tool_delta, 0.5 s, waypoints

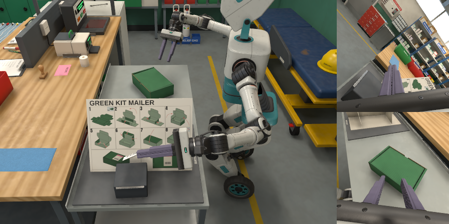R -23 738 1406, -31 74 -59, -89 0 46, 47. L -92 667 597, -99 17 -2, -15 -85 51, 0. Base. Camera 1691, 0 63 78, 100 0 0

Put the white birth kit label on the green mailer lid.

R500500500 L481666429490486520501 B500500500
